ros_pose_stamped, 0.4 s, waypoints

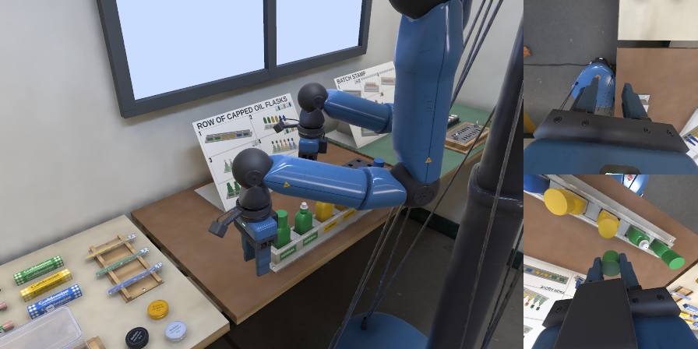R 331 26 174, 2 1 -100, -29 96 0, 32. L 301 370 148, 0 0 -100, 86 -51 0, 43. Base. Camera -23 905 710, 43 -76 -49, -87 -48 -2
right_pose: {position: {x: 0.3312, y: 0.0263, z: 0.1735}, orientation: {x: -0.145, y: 0.989, z: 0.002, w: 0.009}}
right_gripper: {position: 0.0317}
left_pose: {position: {x: 0.3006, y: 0.3702, z: 0.1475}, orientation: {x: 0.868, y: 0.497, z: -0.001, w: 0.001}}
left_gripper: {position: 0.0428}
base: {forward: 0.0000, left: 0.0000, turn_left: 0.000}

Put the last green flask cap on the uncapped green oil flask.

right_pose: {position: {x: 0.3092, y: 0.0940, z: 0.1658}, orientation: {x: -0.340, y: 0.940, z: -0.001, w: -0.001}}
right_gripper: {position: 0.0228}
left_pose: {position: {x: 0.3005, y: 0.3704, z: 0.1474}, orientation: {x: 0.868, y: 0.497, z: -0.001, w: 0.002}}
base: {forward: 0.0000, left: 0.0001, turn_left: 0.000}
